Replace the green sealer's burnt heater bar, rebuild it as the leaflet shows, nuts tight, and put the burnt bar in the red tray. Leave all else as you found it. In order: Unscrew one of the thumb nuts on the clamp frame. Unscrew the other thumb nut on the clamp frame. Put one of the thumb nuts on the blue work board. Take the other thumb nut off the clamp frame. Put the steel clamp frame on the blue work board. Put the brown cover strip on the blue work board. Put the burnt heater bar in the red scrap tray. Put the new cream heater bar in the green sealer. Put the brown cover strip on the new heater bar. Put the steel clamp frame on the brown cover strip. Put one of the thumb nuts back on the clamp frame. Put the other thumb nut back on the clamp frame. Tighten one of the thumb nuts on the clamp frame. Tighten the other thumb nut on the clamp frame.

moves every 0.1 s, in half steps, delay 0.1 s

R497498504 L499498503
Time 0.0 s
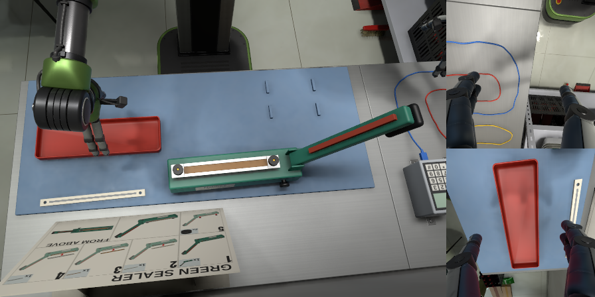C571 R438692331500600500509500400126t500425646i512574647m488574647e443606395 L657692393500600500491500600126t500575645i512426647m488426647e598617434

hold
hold
hold
hold
hold
hold
L496498502
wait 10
Rt500501500i500499500m500499500 L496496502500502500500t500499500i500501500m500501500
R500498500497494499500t500509500i500491500m500491500 L487496495498508501500t500491500i500509500m500509500
R502498495495488498500t500512500i500488500m500488500 L476496487499518503500t500488500i500512500m500512500
R504498489492482497500t500511500i500489500m500489500 L461494479500532504500t500489500i500511500m500511500
R504496485489476496500t500510499i500490499m500490499 L447492470499544507500t500489500i500511500m500511500
R506492481487468497500t500511500i500489500m500489500 L429490464500556509500t500489500i500511500m500511500
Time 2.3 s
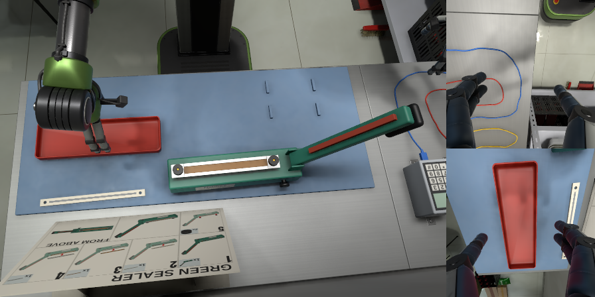C571 R438691330500600499513499401111t500435646i512563647m488563647e443606395 L655691392499600500497500600112t500565646i512436647m488436647e595618434

R508488480487462497500t500511500i500489500m500489500 L414486458501566511500t500489500i500511500m500511500
R510480479489458496500t500512500i500488500m500488500 L404482454499574512500t500489500i500511500m500511500
R511472481492456497500t500511497i500489496m500489496 L397480450499578512500t500489497i500511496m500511496
R513466485494456496500t500511492i500489491m500489491 L393478450499580512500t500489493i500511492m500511492
R513462489495456498500t500513485i500487485m500487485 L390474450499582512500t500488486i500513485m500513485
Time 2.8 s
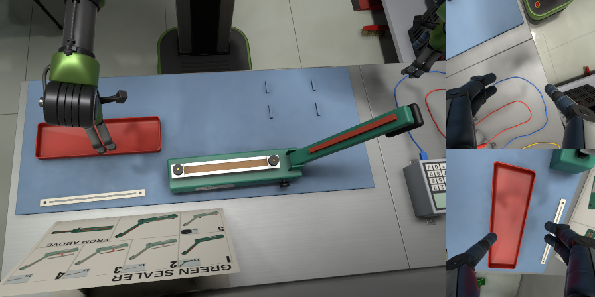C571 R440689325504600491536491407078t500452646i512547647m488547647e445609397 L639689383492600502538501592079t500549646i512452647m488452647e584623435

R513458491496456500500t500512487i500489488m500489488 L389472452499582512500t500488486i500512487m500512487
R513454491497456499500t500511491i500490492m500490492 L386472454499582512500t500489491i500511492m500511492
R513454491497456499500t500502499i500499499m500499499 L385472457498582510500t500498499i500501499m500501499
R515452490497456499500t500513494i500490496m500490496 L385472457498582510500t500489494i500508497m500508497
R515450490498456501500t500504498i500497499m500497499 L385472457495582509500t500495498i500503499m500503499
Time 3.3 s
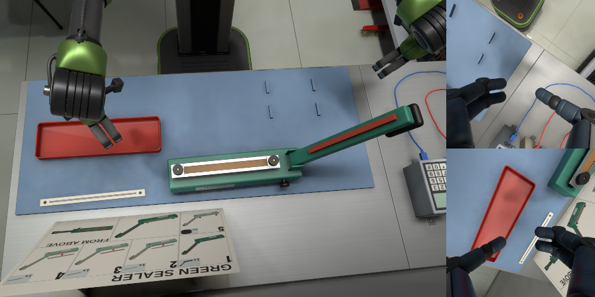C571 R443681322509599491565487425041t500470630i512529631m488529631e447611400 L615684372487599508586507551042t500531631i512472631m488472631e572628438

R515448490499458503500t500512495i500491497m500491497 L385470457495582509500t500488494i500510497m500510497
R516446492499458503500t500496502i500502501m500502501 L385470457495582509500t500502502i500499501m500499501
R516444492499458503500 L385470457495582507500
R517442494499458503500 L384470459495582507500
R518440496500460504500 L383470462492582506500
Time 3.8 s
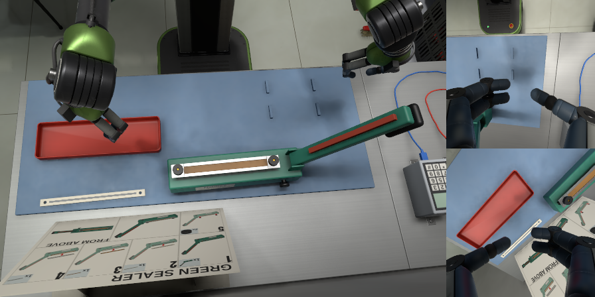C571 R446671320510599492583487446029t500477628i512523629m488523629e450612401 L594679363487598513599513501029t500523628i512477630m488477630e563630440

R517440498500460504500 L383468462492582506500
R517438498501460506500 L383468462491582504500
R518436500503458505500 L381466463491582504500
R518436500503458505500 L379466464488582504500
R517434503501460506500 L378462465487582504500
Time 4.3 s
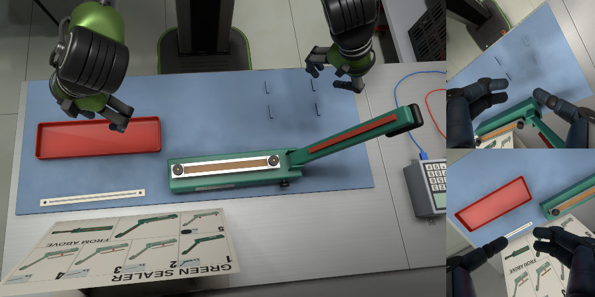C571 R450660319509599496595490472036t500473629i512526630m488526630e453613402 L570673355492599515583515446035t500527630i512474631m488474631e556631441

R520434504502460508500 L377462467484582504500
R519434506502460508500 L378460469483580502500
R518436505502460508500 L381462472485576501500
R518440505500464509500 L394464475485568501500
R515448504499470507500 L407468479487560502500
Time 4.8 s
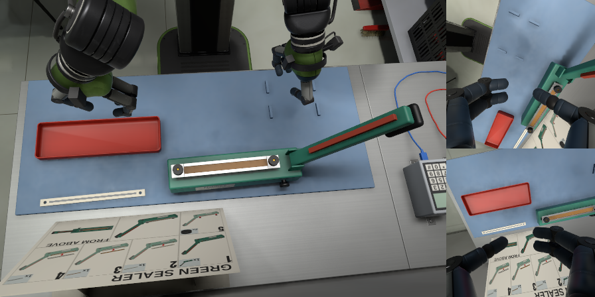C571 R453646319505600499600495500036t500473629i512526630m488526630e456612402 L545665347498600509539509408035t500527630i512474631m488474631e550630441

R512458505499476507500 L428474485489548501500
R509468505500480504500 L444480490491536500500
R506480504 L464488495494522501500
hold
L494496501
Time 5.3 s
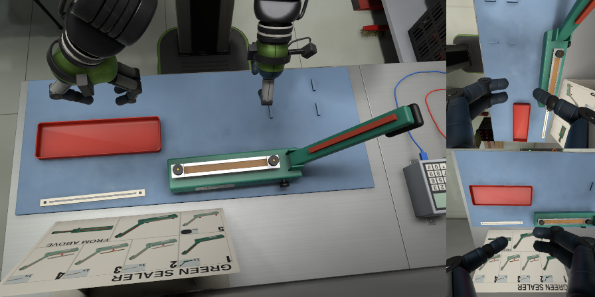C571 R456637319501600500598500521036t500473629i512526630m488526630e458612403 L528660343501600501502501400035t500527630i512474631m488474631e547630440

hold
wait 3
R500496504 L500498504
R501496506 L501498506
hold
L502498504
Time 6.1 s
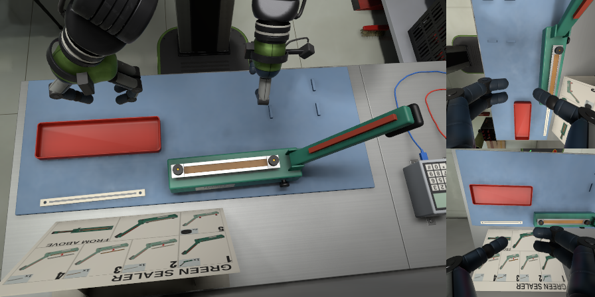C571 R456637319500600500598500521036t500473629i512526630m488526630e458612403 L527659342500600500500500400035t500527630i512474631m488474631e547630440

hold
hold
B503501500
B512502501
B524505502
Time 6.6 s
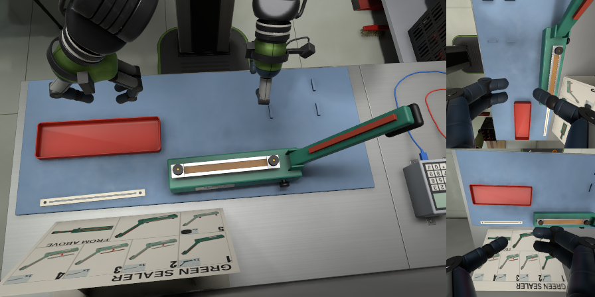C571 R456636319501600500598500521036t500473629i512526630m488526630e458613402 L528659342500600500501500400035t500527630i512474631m488474631e547630440

B533506502
B534507502
B529506502
B519504501
hold
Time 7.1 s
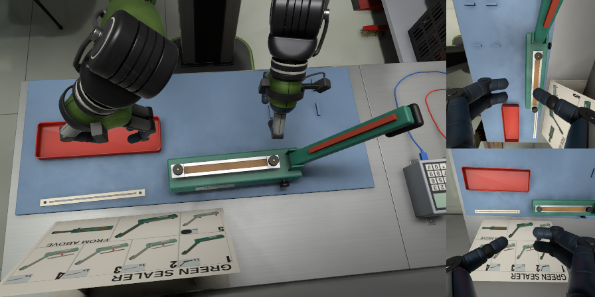C571 R463638300500600501598500522036t500473629i512526630m488526630e463612387 L534660324500600501501501400035t500527630i512474631m488474631e552630425

hold
hold
hold
hold
hold
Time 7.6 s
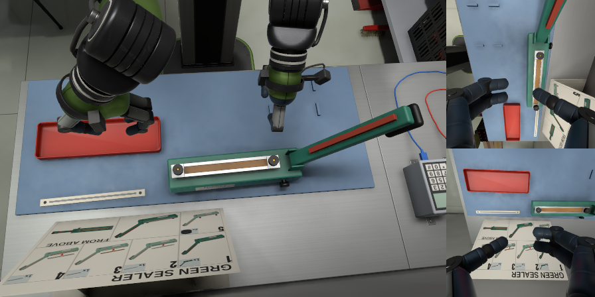C571 R462636304501600499598500522036t500473629i512526630m488526630e464613386 L533658328500600500501500400035t500527630i512474631m488474631e553630424

hold
hold
hold
hold
hold
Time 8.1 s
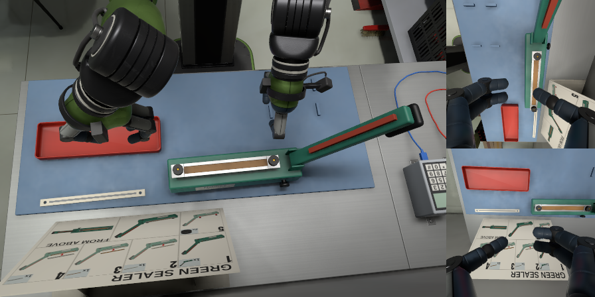C571 R463637302500600500598500522036t500473629i512526630m488526630e464613385 L534659325500600500501500400035t500527630i512474631m488474631e553630424

hold
hold
hold
R501506502e501506497 L501506502e499506498
R501518506e501520497 L500518504e499520498
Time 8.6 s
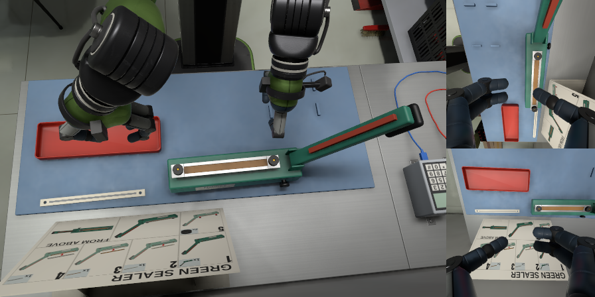C571 R463637302500600500598500522036t500473629i512526630m488526630e464612385 L534659325500600500501500400035t500527630i512474631m488474631e553630424

R499536507e499536498 L499536507e499538498
R500554504e500548500 L500554504e499548498
R501564502e500554500 L501564502e500554500
R500564500e500554500 L500564500e499554498
R501558502e499554498 L501560502e499554498
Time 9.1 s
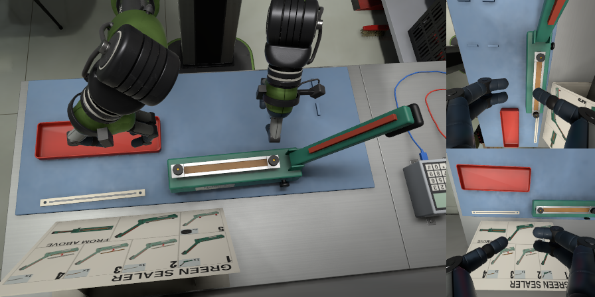C571 R463646302500600500598500522036t500473629i512526630m488526630e464620386 L534669326500600500501500400035t500527630i512474631m488474631e553637424

R499554503e501552497 L501554502e499554498
R500550504e501552497 L500550504e500554496
R500542504e502550495 L500542504e499552494
R501526502e501536493 Le498540492
R501512502 L501512502
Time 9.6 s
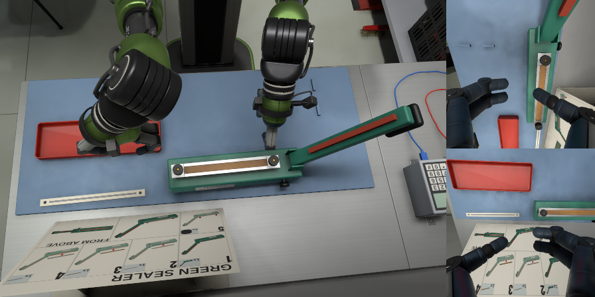C571 R462657302500600500598500522036t500473629i512526630m488526630e463631386 L534680326500600500501500400035t500527630i512474631m488474631e553648424

hold
hold
hold
R509512505500506500500 L505508493
R518526505500512500500 L513518480
R529546505500522500500 L522530464
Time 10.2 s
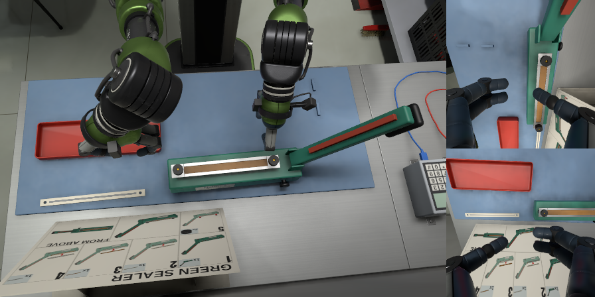C571 R463658302501600500598500521036t500473629i512526630m488526630e464634385 L534681326500600500501500400035t500527630i512474631m488474631e553651424

R541562506500530500500 L531540454
R551578508500536500500 L534544447498498501500
R558588509500540500500 L535544449
R558594509500544500500 L531538458
R559594511500544500500 L523528466
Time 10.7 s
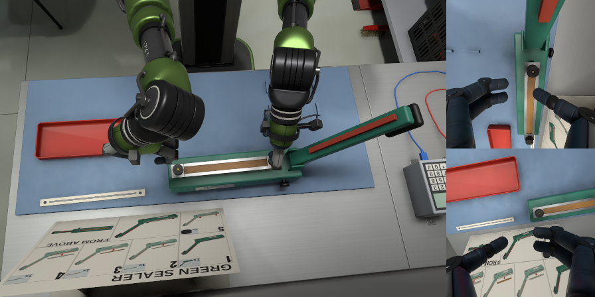C571 R471671303501600500600499501036t500473629i512526630m488526630e467633386 L539689316500600501502501400035t500527630i512474631m488474631e554649418

R556588510500542500500 L514518479
R550578511500538500500
R540562509500532500500
R530546507500524500500
R518528505
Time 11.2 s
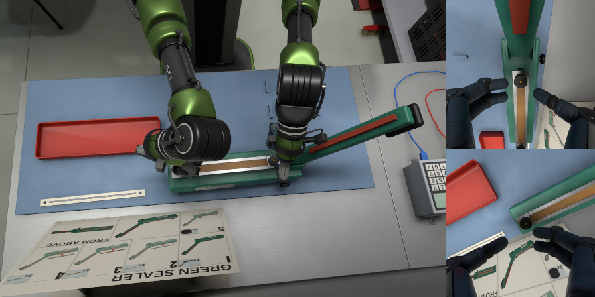C571 R481688304500600500597500475036t500473629i512526630m488526630e472629382 L543692312500600500502500400035t500527630i512474631m488474631e555647415

hold
hold
hold
hold
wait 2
R499510503t500502499i500499500m500499500 L499512503t500499500i500501500m500501500
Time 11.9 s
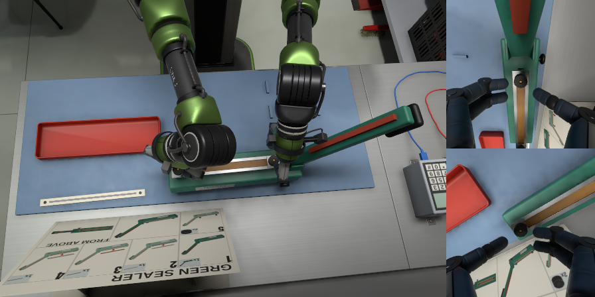C571 R484693305500600500594500467036t500473629i512526630m488526630e473627381 L543693312500600500502500400035t500527630i512474631m488474631e555647415

R501524502t500505498i500496499m500496499 L499524503
R499532503t500502499i500498500m500498500 L499534503
R499532503498502501500t500506498i500496499m500496499 L501534502
R499532503t500498502i500501501m500501501 L501532502
R500528504t500498502 L501528502
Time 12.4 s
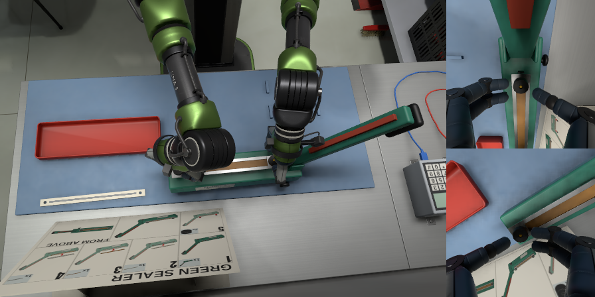C571 R484697304500600500594500467029t500477628i512523630m488523630e474626380 L543697312500600500502500400034t500526630i512475631m488475631e555648415

R500518504500500500500
L499510503
hold
hold
R499498503
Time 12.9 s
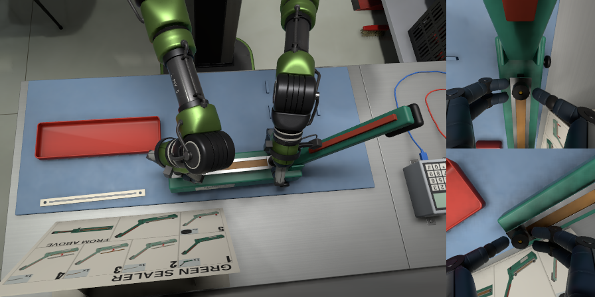C571 R484701305500600500594500467032t500475630i512524631m488524631e474625379 L543701312500600500502500400034t500526630i512475631m488475631e555648416

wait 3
Rt500505500i500495500m500495500 L501498502501498502500t500495500i500505500m500505500
R499498503500498500500
R499498503500496500500t500505500i500495500m500495500 L501498502500496500500t500495500i500505500m500505500
Rt500501500i500495500m500495500 Lt500495500i500505500m500505500
R500498504500496500500i500495500m500495500 L499498503500496500500t500499500i500505500m500505500
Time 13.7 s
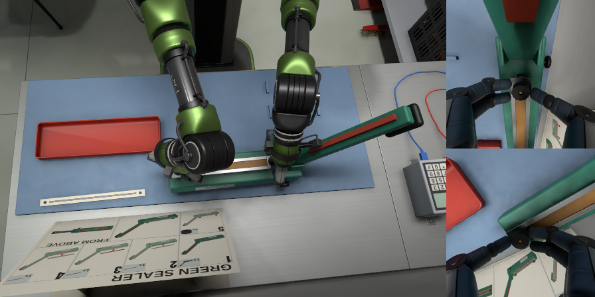C571 R484701304500600500595500467024t500479630i512520631m488520631e474624379 L543701312499600500503500400025t500521630i512479631m488479631e555648415

R500498504500496500500i500495500m500495500 L499498503500496500500i500505500m500505500
R500498504500490500500i500495500m500495500 L500498504500492500500i500505500m500505500
R499498503500480500500t500502499i500500499m500500499 L499498503500480500500i500501500m500501500
R499500503500446500500t500509495i500495497m500495497 L499500503500446500500t500491495i500505497m500504497
R499500503500410500500t500516490i500491494m500491494 L501500502500410500500t500484490i500509494m500509494
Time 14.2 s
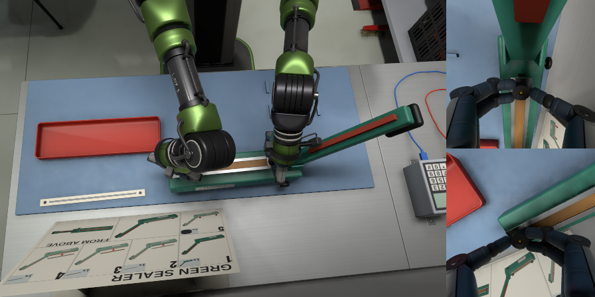C571 R485701304500600500596500473019t500478630i512515631m488515631e474626380 L543701312499600500509500400019t500521630i512485631m488485631e554648415

R500498504498382501500t500519487i500486492m500487492 L499498503500382500500t500480487i500513492m500513492
R498498505498370501500t500518489 L499498503499370498500
R497496504498364501500m500487493 L499496503499364498500m500513493
R497496504498364501500 L499496503498364496500t500482489
R499496503496364502500 L501496502500362496500
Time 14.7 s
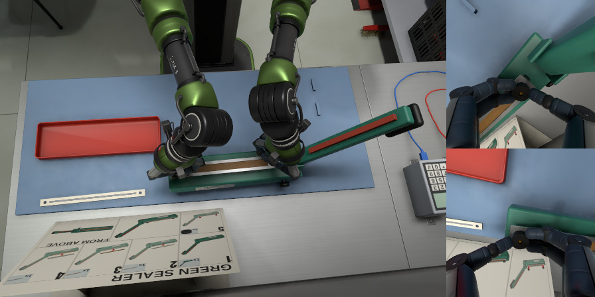C571 R485701304501600501589498546017t500481628i512515630m488515630e470639394 L543702312498600501574502433017t500519628i512485630m488485630e550643408

R499496503496364502500 L501496502500362496500
R499498503496364502500 L501496502500362496500
R499496503496370500500 L502496504503370496500
R498496501494406501500 L503496505503406496500
hold
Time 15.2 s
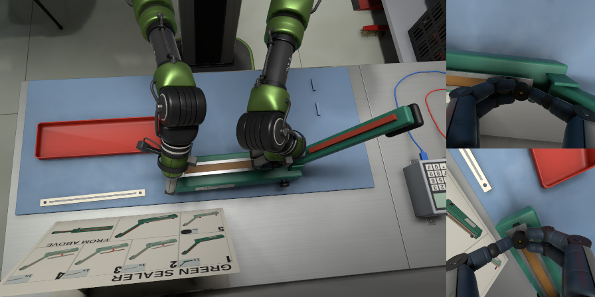C571 R484701305500600502523498597017t500481628i512515630m488514630e463647405 L543702311498600499599502513017t500519628i512484630m488485630e545628391

L501496506501478497500
hold
Lt500486493i500512494m500510495
Lt500487493i500511494
R500496500499500498500 Lt500485492i500512493m500511494
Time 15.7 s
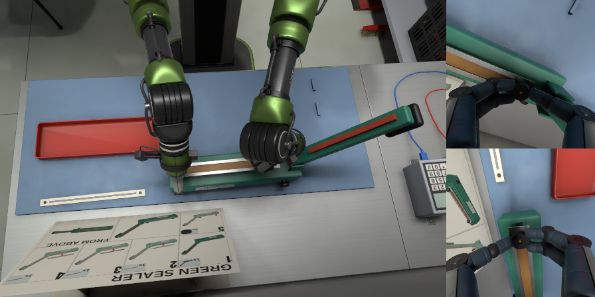C571 R484701305499600500491500600017t500481628i512515630m488515630e462648406 L543701311499600500590501544017t500519628i512484630m488485630e545623386

Lt500483490i500514492m500512493
Lm500513493
Lt500482490
R498496501t500509496i500492496m500493497 Lt500491495i500508496m500507496
R498496501497502499500t500499500i500499500m500499500 L500496504502502499500t500501500i500501500m500501500
R498496501497506499500t500499500i500501500m500501500 L500496504501506497500t500502500i500499500m500499500
R498498501497512499500t500497500i500503500m500503500 L500496504501512497500t500503500i500497500m500497500
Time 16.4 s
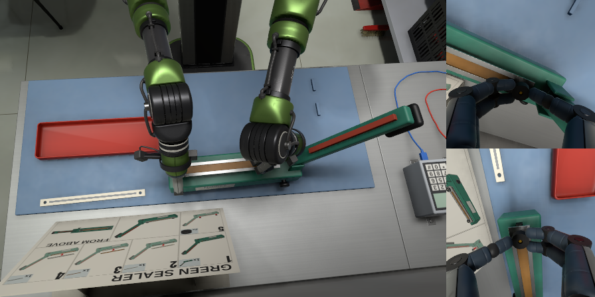C571 R484701305499600500491500600018t500480629i512516631m488515630e462648406 L543701311499600500590501544018t500520629i512484630m488485630e545622386

R499498503499538498500t500497500i500504500m500504500 L500498504500536500500t500503500i500496500m500496500
R500498504499574498500t500496500i500504500m500504500 L499498503500574500500t500503500i500496500m500496500
R502498504499608498500t500499500i500504500m500504500 L500498504500608500500i500497500
R503498501500626500500i500504500m500504500 L502498504500626500500t500501500i500497500m500496500
R502498499498634501500 L503498505497634499500i500497500
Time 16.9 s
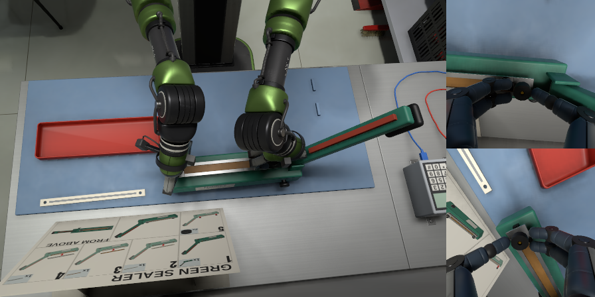C571 R484701305501600500533499594027t500476629i512521631m488521631e463647405 L542701311499600501600501502027t500524629i512479631m488480630e545630392

R501496497499638503500t500500501 L504498504497636499500
R500496500499638503500t500499501 L502498504497638499500
R500496500499638503500 L504496503497638499500m500499500
R498496501501638502500 L504496503497636499500
R498496501501638502500 L504498503497636499500
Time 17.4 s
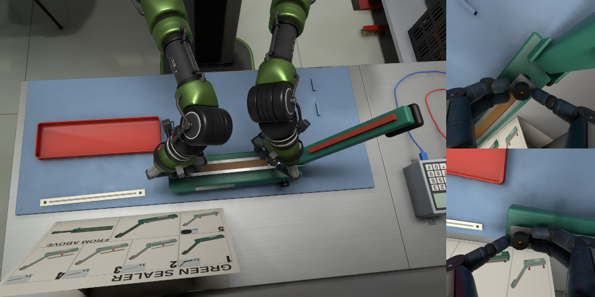C571 R485702305501600499596499527030t500476630i512523631m488523631e471638393 L542701312499600502559502419030t500524629i512477631m488477630e550643409

R496494502501614502500 L503498501496614500500t500500501
R497494504501574502500 L502498499496572502500
L502496499496534502500
hold
L499498503
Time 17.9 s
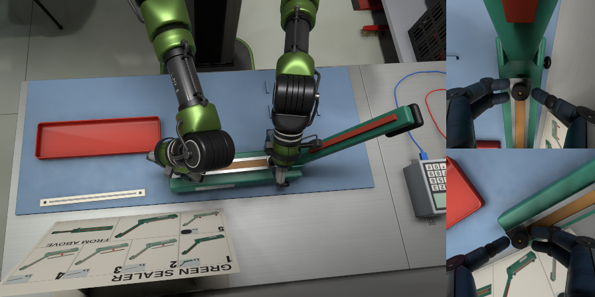C571 R484701304500600499595500468030t500476630i512523631m488523631e474626380 L543701312500600501504501400031t500525630i512477631m488477630e555647415

hold
Rt500504500i500496500m500496500 Lt500495500i500504500m500504500
R499498503500498500500t500505500i500495500m500495500 Li500505500m500505500
Rt500505500i500495500m500495500 L499498503500498500500t500494500i500505500m500505500
R499498503500496500500t500505500i500495500m500495500 Lt500497500i500505500m500505500
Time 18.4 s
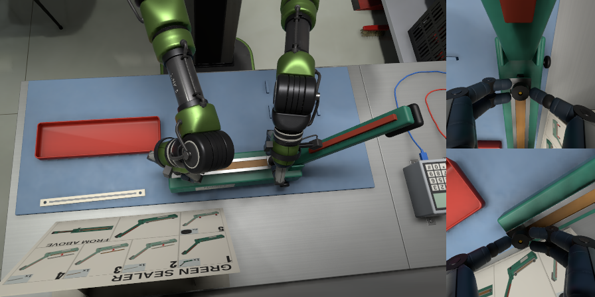C571 R484701304500600500594500467023t500479630i512520631m488519631e474625379 L543701312500600500502500400023t500521630i512480631m488480630e555648415

R500498504500496500500t500499500i500495500m500495500 L500498504500496500500t500500499i500505500m500505500
R500498504500496500500i500495500m500495500 Li500505500m500505500
R500498504500496500500t500502499i500499499m500500499 L500498504500496500500t500498499i500501500m500500499
R500498504500490500500t500507497i500498498m500498498 L499498503500490500500t500493498i500502499m500501499
R499498503500480500500t500511495i500496497m500496497 L498498501500480500500t500489495i500504497m500504497
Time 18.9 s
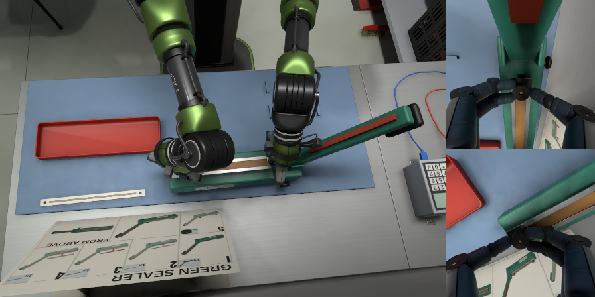C571 R484701304500600500595500469019t500480630i512516631m488515631e474625379 L543701312500600500505500400019t500521630i512484631m488484630e555648415

R499498503500446500500t500512494i500493497m500493497 L499498503500446500500t500488494i500506496m500507497
R499496503500410500500i500493497 L499498503500410500500i500507496
R500496504500382500500t500510495 L497498504500382500500
R500496504498368501500 L497498504499370498500
R500496504499364503500 L499498503498364496500
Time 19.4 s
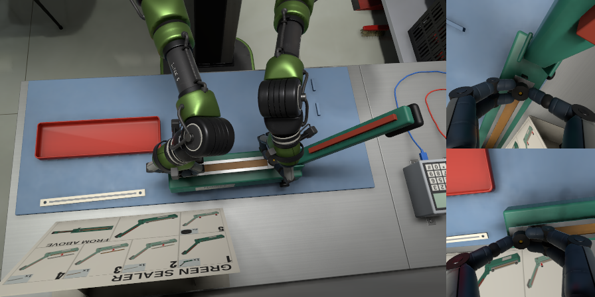C571 R484701304501600501598499519017t500482629i512515631m488516630e472634387 L543701312499600502552502415017t500519629i512484630m488484630e552646412

R500496504497362504500 L499498503498362496500
R500496504496362502500 L499498503498362496500
R500498504498362501500 L499498503500362496500
R500498504498364501500 L499498503500364496500
R500496504496370500500 L499496503501370497500
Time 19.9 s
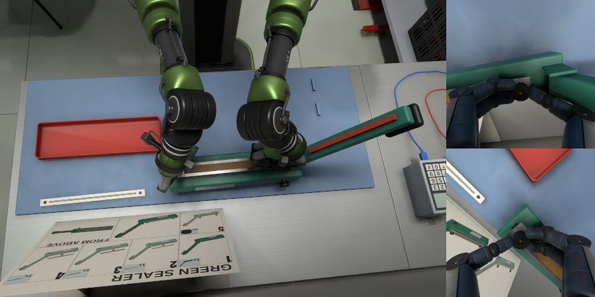C571 R484701304500600502549498587017t500481629i512515631m488515630e466645402 L543701312498600500599502484017t500519629i512484630m488484630e547635399

R499496503495406498500 L502496504501406497500
L502496504503446496500
R499496503497478499500
hold
hold
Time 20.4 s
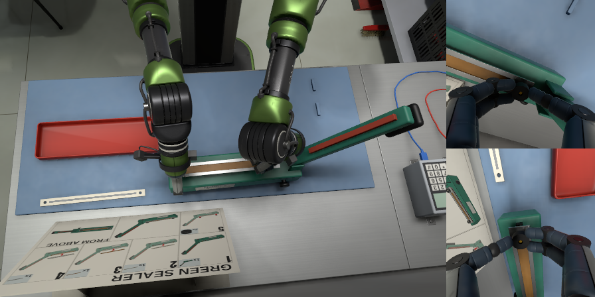C571 R484701305500600500491500600017t500481629i512515631m488515631e462648406 L543701312500600500590500543017t500519629i512484630m488484630e545623386

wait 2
Rt500505497i500497498m500496498 Lt500495498i500504499m500504499
R499496503498504501500t500500499i500499500m500499500 L499496503500502500500t500500499i500501500m500501500
R499496503498510501500t500498500i500502500m500502500 L499498503500508500500t500502500i500498500m500499500
R499498503500522500500t500497500i500503500m500503500 L499498503500520500500t500503500i500497500m500497500
R499498503500554500500t500497500i500504500m500505500 L499498503498556501500t500503500i500495500m500495500
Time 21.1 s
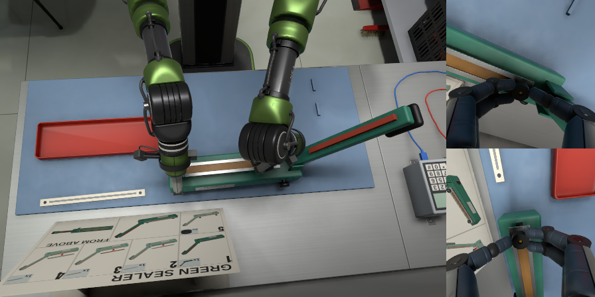C571 R484701305500600500492500600019t500479629i512516631m488516631e461648407 L543701312500600501591500542019t500521630i512484631m488484630e545622386

R501498502500590500500t500495500i500507500m500506500 L500498504498592501500t500504500i500494500m500494500
R501498502500618500500m500505500 L501498506500618500500m500495500
R503498501498632501500t500499500 L503498505499630498500
R502496499498636501500t500501500 L503498505499636498500t500499500
R502496499499638503500 L503498505497638499500t500499500
